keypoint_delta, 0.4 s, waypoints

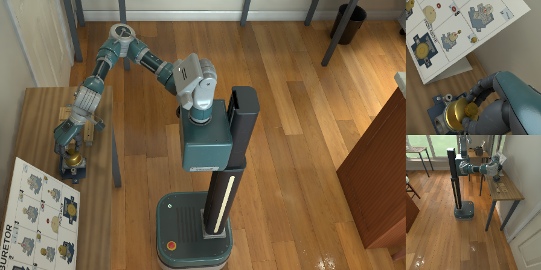R -358 1211 777, 0 100 -1, -76 0 -65, 25, tips 14 28 124, 24 68 126, 6 67 125, -10 41 58, -22 41 52. Base. Camera 2193, 8 81 59, 100 -9 0

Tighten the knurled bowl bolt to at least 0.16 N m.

R498499501471501517526500478t501499500i499500500m500501500r500499506l501497506 B500500500
